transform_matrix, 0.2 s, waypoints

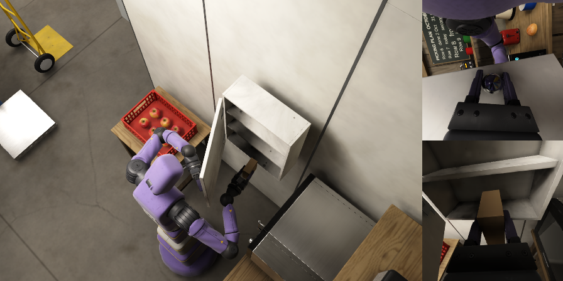R 394 -196 114, 99 13 -7, 13 -99 -1, 35. L 171 -113 191, -45 -85 -27, 27 16 -95, 34. Camera -114 -571 1934, 26 31 -92, 68 -74 -6
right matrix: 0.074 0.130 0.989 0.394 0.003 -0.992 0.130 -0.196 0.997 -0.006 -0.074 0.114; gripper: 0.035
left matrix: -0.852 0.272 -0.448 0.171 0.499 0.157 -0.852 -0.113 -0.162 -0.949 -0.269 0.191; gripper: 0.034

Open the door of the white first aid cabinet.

right matrix: 0.077 0.164 0.983 0.394 0.013 -0.986 0.164 -0.179 0.997 0.001 -0.078 0.115; gripper: 0.033
left matrix: -0.849 0.279 -0.449 0.172 0.502 0.160 -0.850 -0.113 -0.166 -0.947 -0.276 0.192; gripper: 0.001
